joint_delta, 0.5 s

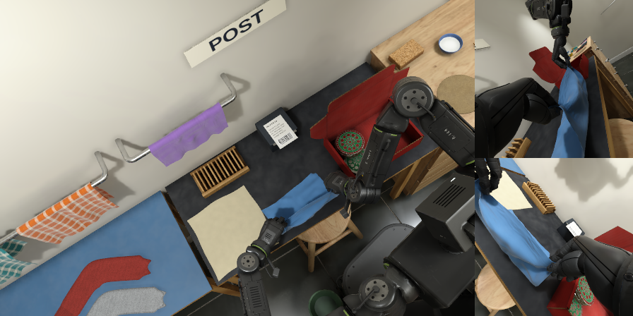R joints 118 3 -121 126 61 -69 128, 387 42 116, 1 0 -100, 100 6 1, 0, tips 14 41 104, 20 46 107, 2 37 105, -11 38 102, -24 40 92. L joints 62 83 -83 109 155 -44 -93, 420 241 108, 12 -48 -87, -23 84 -50, 0, tips 11 -38 103, 15 -46 106, 3 -43 104, -10 -39 103, -23 -40 92. Torso joints 660. Base. Camera 138 340 1502, 38 -10 -92, -67 -72 -19

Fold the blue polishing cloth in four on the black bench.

R473512459431484537468500t502520489i496482492m501495497r500501500l500501500 L503424504416488489507500t504484492i502514494m501503498r500500500l500500500 B500500500
